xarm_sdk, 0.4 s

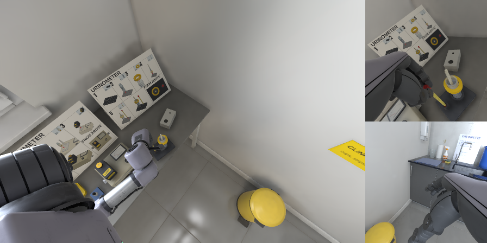R 250 -359 257, 54 1 -84, 31 -93 19, 96, tips 15 -12 123, 26 105 124, 5 106 125, -16 106 122, -40 102 103. L 265 354 194, 16 -3 -99, -34 -94 -3, 3, tips 15 -36 123, 21 -53 125, 5 -55 125, -12 -43 56, -28 -41 51. Base. Head 49 64. Camera 201 47 967, 29 34 -90, 76 -65 0
right.set_servo_cartesian([250.0, -358.6, 257.1, 167.5, -30.1, 25.0])
right.set_gripper_position(850)
right.move_thumb(15.0, -12.0, 123.1)
right.move_index(25.9, 105.4, 124.4)
right.move_middle(5.0, 106.3, 125.3)
right.move_ring(-16.1, 106.2, 121.7)
right.move_little(-39.7, 102.0, 103.2)
left.set_servo_cartesian([264.7, 354.5, 194.1, -178.4, -9.0, -19.8])
left.set_gripper_position(28)
left.move_thumb(14.8, -36.3, 123.4)
left.move_index(21.0, -53.3, 124.7)
left.move_middle(5.0, -55.5, 124.7)
left.move_ring(-11.8, -43.2, 55.5)
left.move_little(-27.8, -40.5, 50.7)
base.move(0.0, 0.0, 0.0)
head.move(49.3, 63.7)

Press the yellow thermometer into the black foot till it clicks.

right.set_servo_cartesian([250.0, -358.8, 257.2, 167.5, -30.1, 25.0])
left.set_servo_cartesian([266.0, 352.4, 183.6, -178.3, -8.5, -19.9])
left.set_gripper_position(0)
left.move_thumb(21.0, -74.4, 102.3)
left.move_index(19.1, -32.1, 113.7)
left.move_middle(5.0, -34.9, 112.6)
left.move_ring(-11.7, -43.3, 55.5)
left.move_little(-27.7, -40.7, 50.4)
base.move(0.0, -0.1, 0.0)
